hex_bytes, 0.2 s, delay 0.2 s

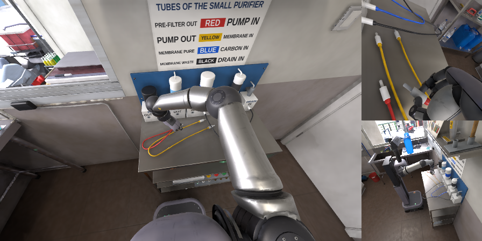R -27 542 376, 0 96 29, 82 17 -55, 2, tips 14 29 90, 15 49 92, 5 38 53, -8 36 47. Base. Head -8 52. Camera 608, 0 79 61, 100 0 0

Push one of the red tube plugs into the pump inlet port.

7967278229537C86ACFFF800800800800800800800800800800800800800800800800800
